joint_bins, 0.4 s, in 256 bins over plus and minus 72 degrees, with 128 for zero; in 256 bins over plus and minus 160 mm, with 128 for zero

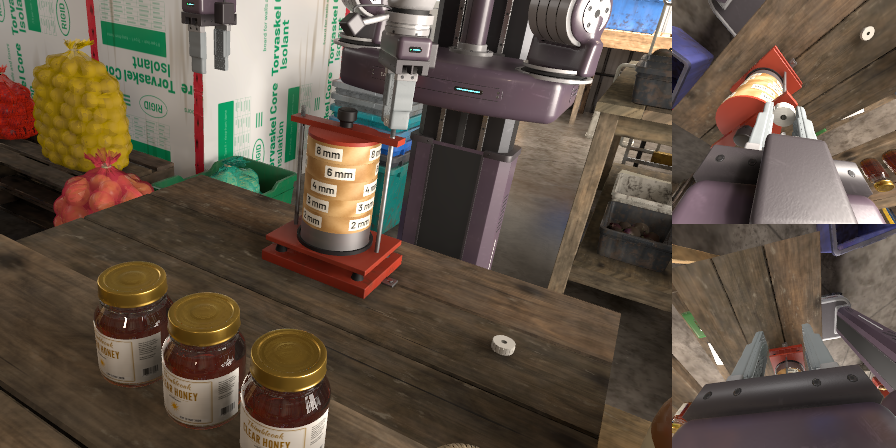R joints 39 7 27 113 0 34 -129, 303 -388 1057, 0 0 -100, -100 0 0, 50. L joints -31 -1 46 98 1 37 162, 337 19 1045, -1 0 -100, 75 66 -1, 31. Torso joints 793. Base. Camera 1095 343 1241, -80 -43 -42, -51 86 9

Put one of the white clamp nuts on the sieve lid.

128 128 128 128 128 128 128 136 128 130 129 127 128 125 128 0 128 128 128 128
